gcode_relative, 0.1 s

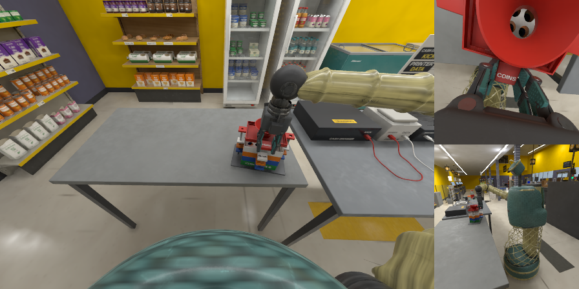R 511 -189 182, 0 0 -100, -23 -97 0, 39. Base. Head -1 45. Camera 132 -1 567, 71 -1 -71, -1 -100 0

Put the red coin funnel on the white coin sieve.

G91 G1 X0.2 Y0.7 Z-5.3 A0.0 B0.0 C0.0 S29.3
